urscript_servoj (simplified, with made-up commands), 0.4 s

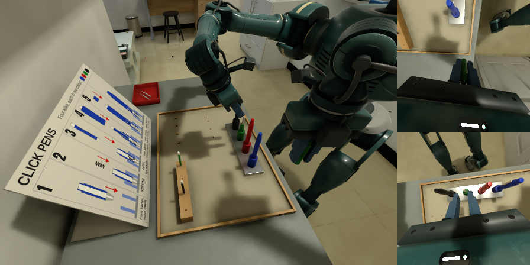R joints 103 28 -99 82 -48 100 -109, 420 -103 151, -51 15 -85, 28 96 0, 20. L joints 103 32 -82 97 102 -103 123, 451 121 199, 1 0 -100, -84 54 0, 14. Torso joints 256. Base. Camera 737 210 503, -34 -61 -72, -85 52 -3
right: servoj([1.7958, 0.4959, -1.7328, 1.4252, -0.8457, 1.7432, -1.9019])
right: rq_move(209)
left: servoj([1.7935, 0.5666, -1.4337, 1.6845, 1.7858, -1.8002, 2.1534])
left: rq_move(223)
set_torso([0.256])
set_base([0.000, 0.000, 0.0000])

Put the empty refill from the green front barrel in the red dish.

right: servoj([1.7620, 0.5219, -1.7790, 1.5411, -0.8690, 1.6317, -1.8722])
left: servoj([1.8017, 0.5665, -1.4423, 1.6827, 1.7920, -1.7955, 2.1520])
left: rq_move(237)
set_torso([0.255])
set_base([0.000, 0.000, -0.0001])
